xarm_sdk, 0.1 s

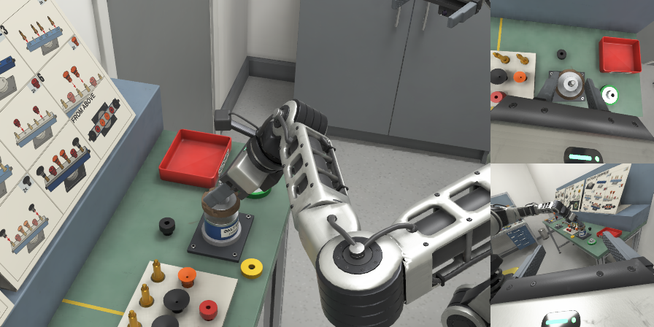R 378 -181 261, 18 98 -7, 98 -18 -6, 110. L 497 301 110, 60 10 -79, 18 -98 0, 50. Base. Camera 34 909 807, 43 -63 -65, -82 -57 1
right.set_servo_cartesian([377.6, -181.0, 261.0, -141.1, -84.8, 40.8])
right.set_gripper_position(850)
left.set_servo_cartesian([496.8, 301.5, 110.0, 179.8, -37.3, 10.2])
left.set_gripper_position(384)
base.move(0.0, 0.0, 0.0)

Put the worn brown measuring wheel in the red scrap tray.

right.set_servo_cartesian([377.6, -180.9, 261.1, -141.1, -84.8, 40.8])
left.set_servo_cartesian([496.1, 302.2, 106.0, 179.9, -37.4, 10.1])
base.move(-0.2, 0.0, 0.0)
